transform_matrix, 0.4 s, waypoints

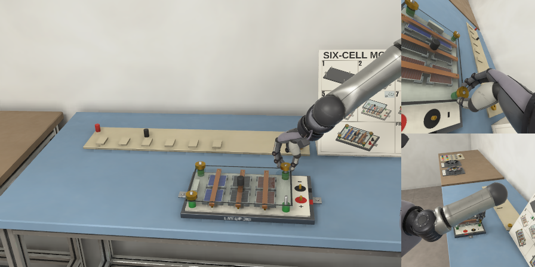R 508 -138 60, 2 4 -100, 100 1 2, 19, tips 11 23 104, 21 54 105, 6 55 105, -8 36 47. Base. Camera -166 706 694, 68 -58 -45, -66 -75 -5
matrix: -0.011 1.000 0.023 0.508 0.999 0.010 0.035 -0.138 0.035 0.023 -0.999 0.060; gripper: 0.019; thumb: 0.011 0.023 0.104; index: 0.021 0.054 0.105; middle: 0.006 0.055 0.105; ring: -0.008 0.036 0.047
base: 0.000 0.000 0.000

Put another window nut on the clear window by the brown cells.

matrix: 0.841 0.540 0.036 0.508 0.541 -0.841 -0.001 -0.137 0.029 0.020 -0.999 0.059; gripper: 0.004; thumb: 0.015 0.042 0.098; index: 0.019 0.043 0.102; middle: 0.005 0.046 0.102; ring: -0.008 0.036 0.046
